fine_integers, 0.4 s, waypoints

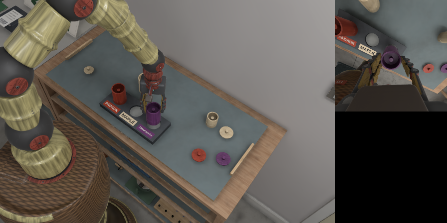R 395 -250 161, 0 0 -100, 16 -99 0, 60. Base. Camera -311 -482 1232, 55 13 -83, 28 -96 3
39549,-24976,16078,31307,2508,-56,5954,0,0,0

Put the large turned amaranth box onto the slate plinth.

39649,-25027,13306,31286,2514,-37,5375,2,8,-2
